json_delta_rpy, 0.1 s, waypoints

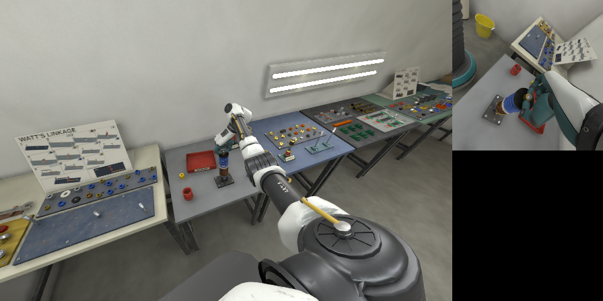R 560 -342 246, 0 0 -100, 17 99 0, 6, tips 18 32 106, 18 61 108, 6 45 62, -10 43 56, -22 41 51. Base. Head -32 43. Camera 64 -49 806, 62 -39 -68, -53 -85 0

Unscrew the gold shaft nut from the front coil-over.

{"arm": {"position": {"x": 0.9, "y": -0.1, "z": 2.4}, "rotation": {"roll": -0.2, "pitch": 0.4, "yaw": -0.7}, "grip": 0.00, "thumb": {"thumb_x": -0.1, "thumb_y": 3.5, "thumb_z": -1.5}, "index": {"index_x": 0.5, "index_y": -3.5, "index_z": -1.5}, "middle": {"middle_x": 0.0, "middle_y": -1.3, "middle_z": 1.2}, "ring": {"ring_x": -0.1, "ring_y": -0.5, "ring_z": 0.2}, "little": {"little_x": 0.7, "little_y": -0.9, "little_z": 0.7}}, "base": {"forward": 0.0, "left": -0.3, "turn_left": 0.0}, "head": {"pan": 0.1, "tilt": 0.0}}
